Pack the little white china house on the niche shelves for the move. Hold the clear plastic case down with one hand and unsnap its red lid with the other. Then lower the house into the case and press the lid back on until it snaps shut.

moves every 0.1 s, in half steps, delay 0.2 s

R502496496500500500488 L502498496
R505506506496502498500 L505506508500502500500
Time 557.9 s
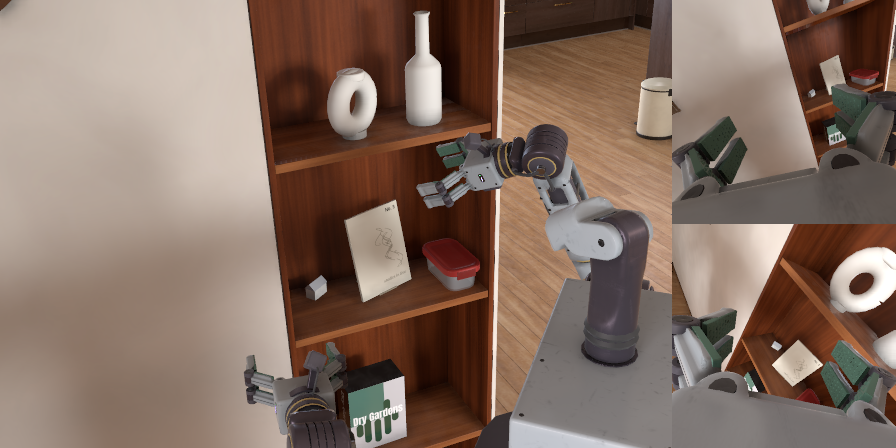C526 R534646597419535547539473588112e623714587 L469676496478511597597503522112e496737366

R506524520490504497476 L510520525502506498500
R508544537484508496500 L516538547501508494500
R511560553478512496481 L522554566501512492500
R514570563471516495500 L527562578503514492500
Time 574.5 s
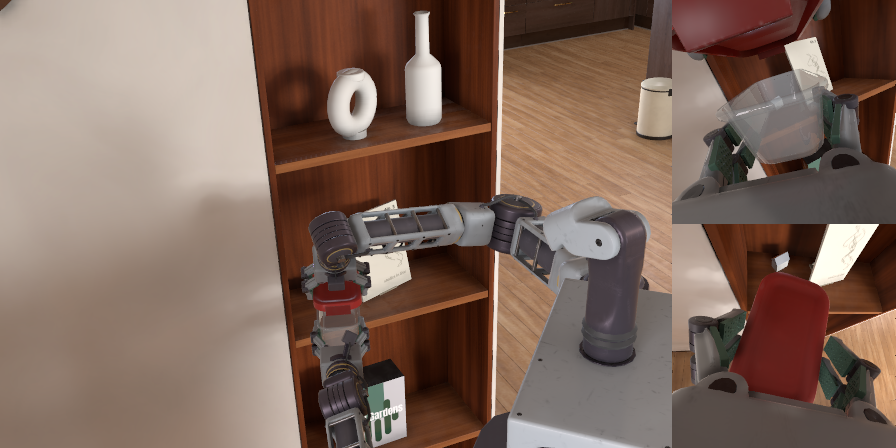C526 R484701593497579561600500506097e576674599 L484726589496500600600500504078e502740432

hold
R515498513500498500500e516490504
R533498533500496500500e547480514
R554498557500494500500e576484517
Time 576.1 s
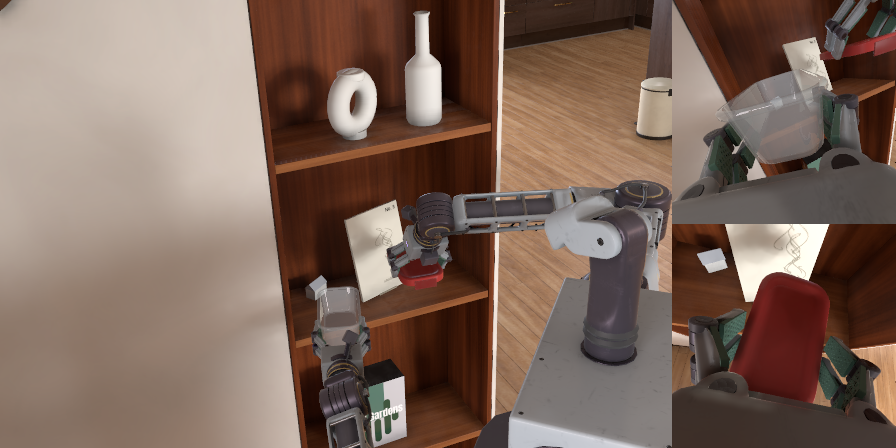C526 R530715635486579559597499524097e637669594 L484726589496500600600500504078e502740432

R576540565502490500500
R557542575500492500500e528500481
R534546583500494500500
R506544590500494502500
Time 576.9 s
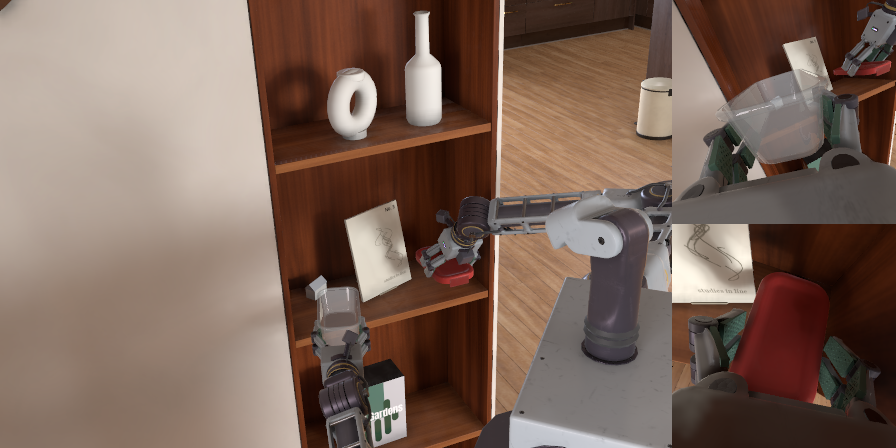C526 R548735668479580557594500535097e649667587 L484726589496500600600500504078e502739432

R496532504
R497526494
R500520496500500500510
R500510496
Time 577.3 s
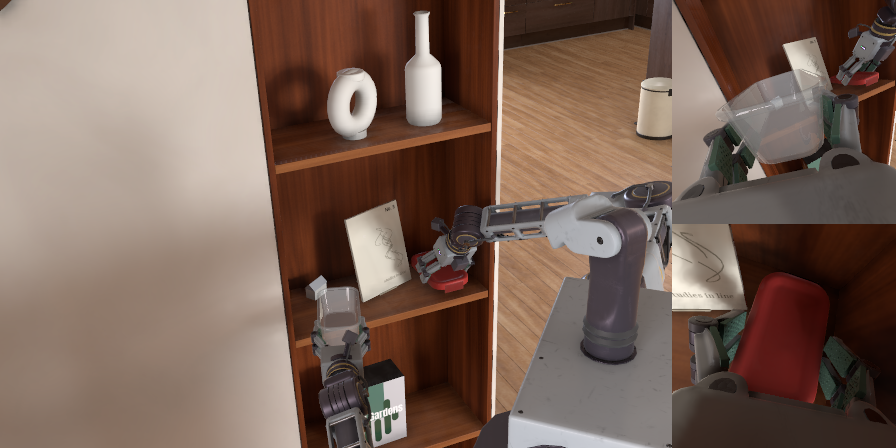C526 R546744674479579557593499536097e643669591 L484726589496500600600500504078e502740432

R500502496
hold
hold
hold
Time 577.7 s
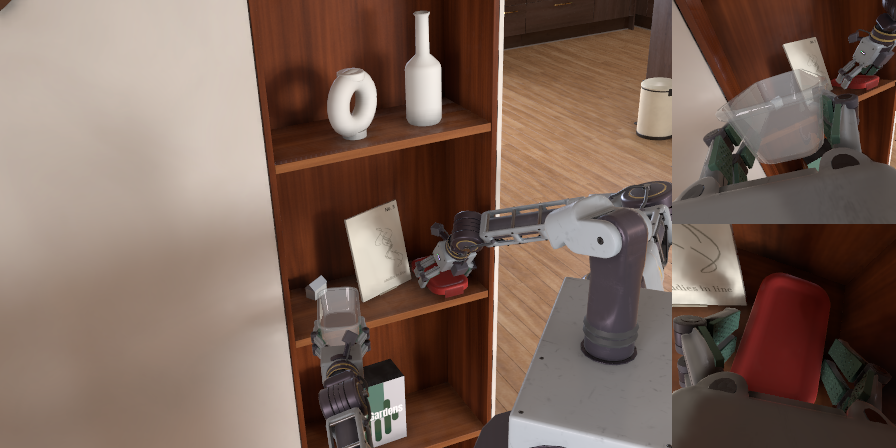C526 R546746674479579557593499536107e642669591 L484726589496500600600500504078e502740432

hold
R503474490
R506452479
R501432466500498500500
R488426457498496498493
R457434450493490495500
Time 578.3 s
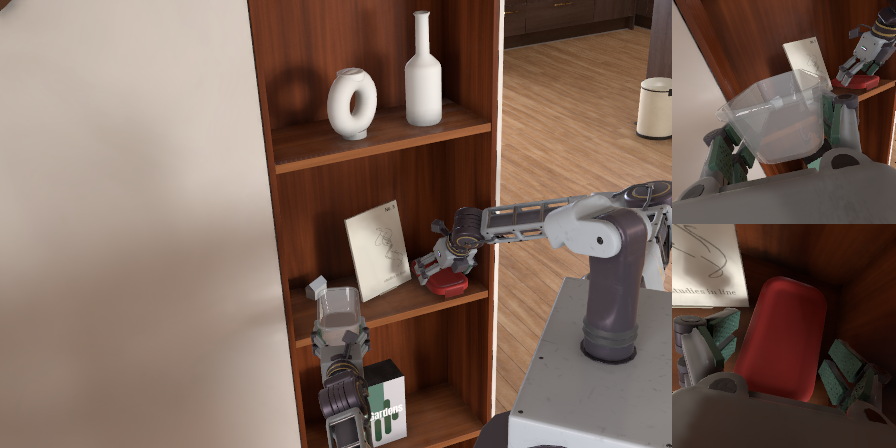C526 R546742672479579557593499536107e644668590 L484726589496500600600500504078e502739432

R428448442491486491490
R410460440491484489500
R406466442491484489496
R406474444489484491500
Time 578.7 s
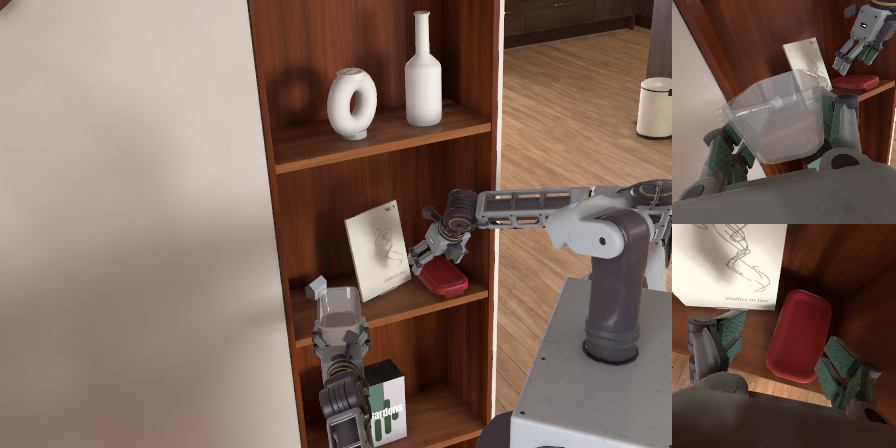C526 R538729663478582553591498542095e643668591 L484725589496500600600500504078e502739432

R406480444489484491497
R404486445491484491500
R401490447491486491497
R401494449491486491500e397512520
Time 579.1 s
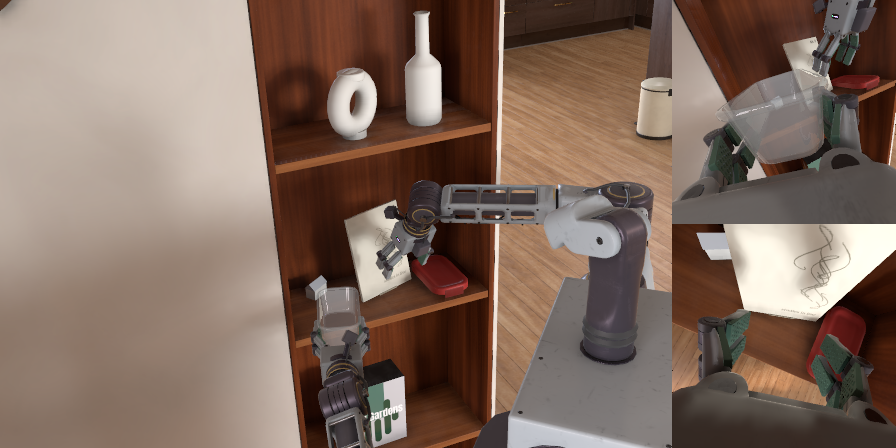C526 R518724652478587544585495552088e628671598 L484726589496500600600500504078e502740432

R401496451491484491496e397508512
R400496459493482491500e390506506
R401500473491482491500
R410506502493482495500
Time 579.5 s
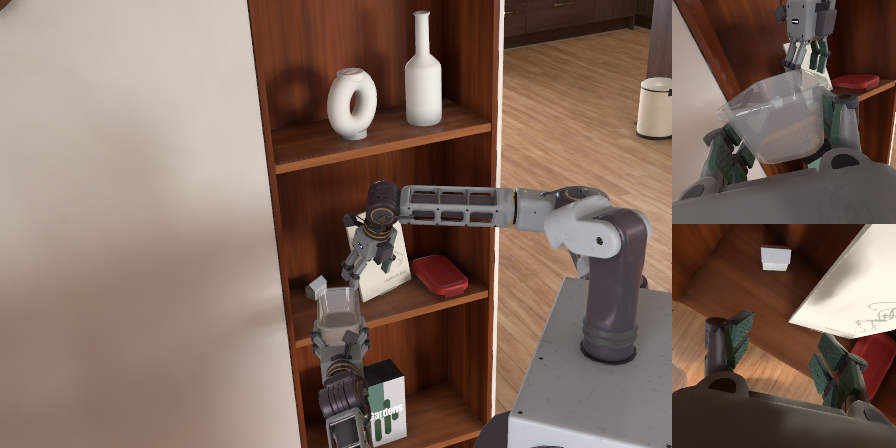C526 R496723642481591535578493562081e607674602 L484726589496500600600500504078e502740432

R425510533496484496500
R445514559500486498500
R460514568502486502500
R474512561502490502500
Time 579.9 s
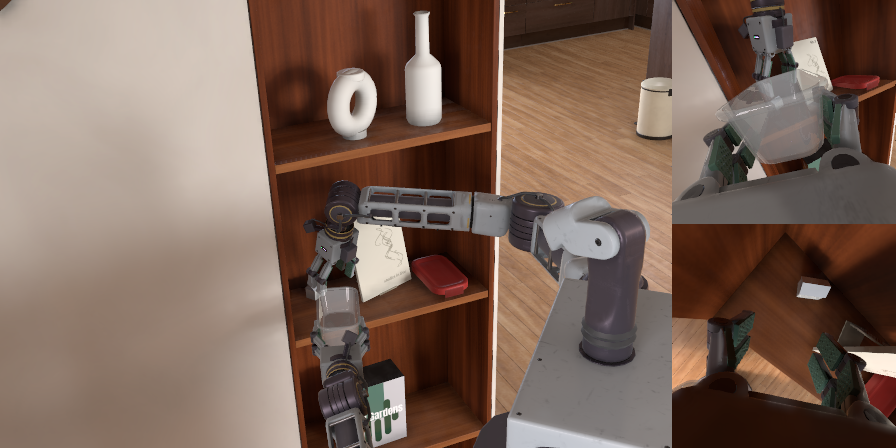C526 R477725643482594528569492572081e586675601 L483726589496500600600500504078e503740432

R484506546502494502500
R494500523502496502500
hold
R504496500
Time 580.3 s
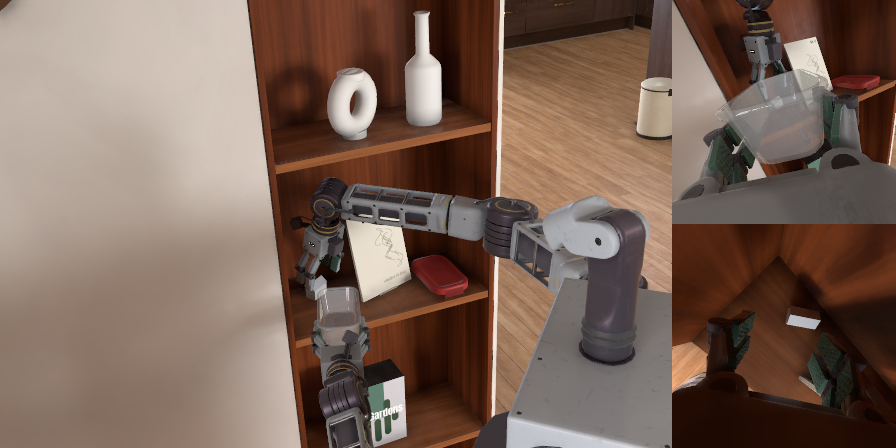C526 R470729655480595526563492577081e574676598 L484726589496500600600500504078e503740432

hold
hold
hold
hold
